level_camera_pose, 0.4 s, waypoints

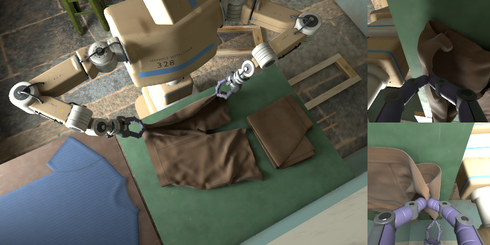R -170 1040 341, 59 76 26, -36 -4 93, 0, tips 0 -12 145, 0 4 146. L 179 1073 522, -45 89 -4, 40 16 -90, 0, tips 0 7 147, 0 -7 148. Base. Camera 1159, 1 94 33, 100 -1 0
R458760335559576526464496593000t500500500i500500500 L545768380455589496540516410000t500500500i500500500 B500500500

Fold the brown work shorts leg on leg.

R459756331560577523472493596000t500524487i500467477 L547756377456590493541513410000t500473483i500541471
